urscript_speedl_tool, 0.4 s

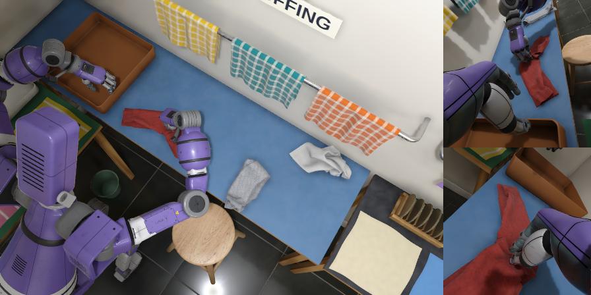R -191 1328 589, 0 100 0, -77 0 64, 0, tips 13 37 126, 21 50 126, 4 53 126, -12 47 122. L -443 1195 688, 1 100 1, -99 1 11, 49, tips 15 -15 125, 21 -79 125, 4 -78 125, -12 -78 122. Base. Camera 2126, 1 93 35, 100 -1 0

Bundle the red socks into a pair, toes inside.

speedl(in_tool([0.002, 0.002, -0.018, 0.00, 0.00, 0.00]), a=5) # right
rq_move(255) # right
set_thumb([0.002, 0.001, -0.002]) # right
set_index([0.000, 0.000, 0.000]) # right
set_middle([0.000, -0.002, 0.001]) # right
set_ring([0.000, 0.000, 0.000]) # right
speedl(in_tool([0.000, 0.000, 0.000, 0.00, 0.00, 0.00]), a=5) # left
rq_move(127) # left
set_thumb([0.000, 0.000, 0.000]) # left
set_index([0.000, 0.000, 0.000]) # left
set_middle([0.000, 0.000, 0.000]) # left
set_ring([0.000, 0.000, 0.000]) # left
set_base([0.000, 0.000, 0.000])
